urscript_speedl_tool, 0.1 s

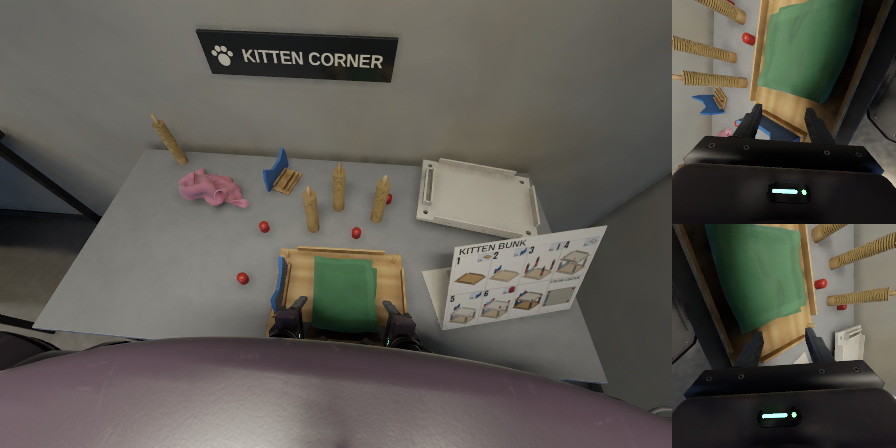R 125 723 165, -12 73 68, 17 -66 73, 60. L -83 721 174, 19 73 65, 8 65 -75, 61. Base. Camera 879, 0 85 52, 100 0 0

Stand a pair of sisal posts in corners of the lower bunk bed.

speedl(in_tool([0.012, 0.158, 0.019, -0.07, -0.33, 0.39]), a=5) # right
rq_move(106) # right
speedl(in_tool([0.005, -0.151, 0.002, -0.01, -0.32, -0.45]), a=5) # left
rq_move(104) # left
set_base([0.000, 0.000, 0.00])
